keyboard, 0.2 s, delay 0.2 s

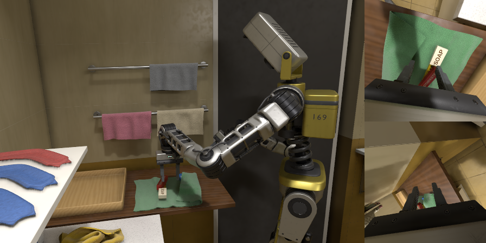R 141 476 1301, -68 71 19, 68 70 -20, 34. L -67 487 1036, 0 100 1, -99 0 -17, 53. Base. Camera 571, -1 23 97, 100 3 0

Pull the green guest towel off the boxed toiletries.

L> d17 r2 w11 i3 z3
